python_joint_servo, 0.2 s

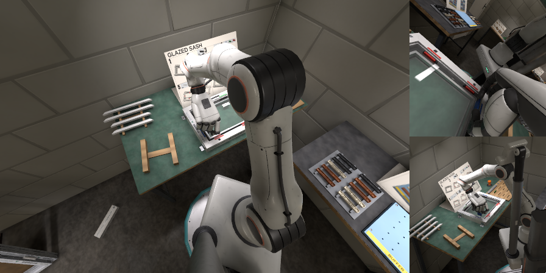R joints -42 31 93 -37 116 132, 386 292 62, -11 6 -99, -66 -75 3, 18, tips 24 40 155, 25 94 157, 9 64 90, -14 61 80, -31 59 73. Torso joints 470. Base. Camera 3 179 698, 46 15 -87, 32 -95 0
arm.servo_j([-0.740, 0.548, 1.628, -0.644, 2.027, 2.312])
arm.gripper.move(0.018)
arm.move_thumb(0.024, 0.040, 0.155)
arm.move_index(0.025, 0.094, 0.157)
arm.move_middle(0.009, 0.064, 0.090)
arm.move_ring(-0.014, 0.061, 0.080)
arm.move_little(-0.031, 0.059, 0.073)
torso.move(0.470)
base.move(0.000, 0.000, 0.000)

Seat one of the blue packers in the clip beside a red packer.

arm.servo_j([-0.728, 0.507, 1.687, -0.559, 1.924, 2.336])
arm.gripper.move(0.003)
arm.move_thumb(0.024, 0.044, 0.154)
arm.move_index(0.025, 0.091, 0.155)
arm.move_middle(0.009, 0.063, 0.091)
arm.move_ring(-0.014, 0.060, 0.082)
arm.move_little(-0.030, 0.058, 0.074)
